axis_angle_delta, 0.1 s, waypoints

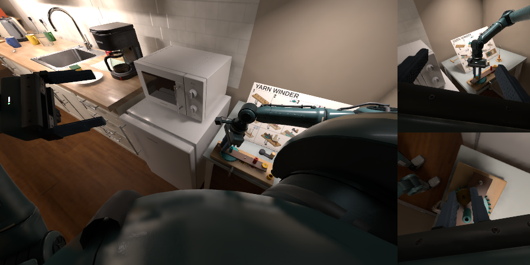R 368 -310 905, 12 27 -96, 92 -40 0, 22. L 413 51 1260, -2 -100 -7, -92 4 -38, 110. Base. Head -28 49. Camera 99 -36 1419, 59 -31 -75, -46 -89 0

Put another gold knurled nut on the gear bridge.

right position: 3.2 0.2 -0.2; rotation: -0.85 -0.50 0.18 1.1; gripper: 0.0
left position: 0.0 0.0 0.0
base: 0.0 0.1 0.0
head: 0.1 -0.4
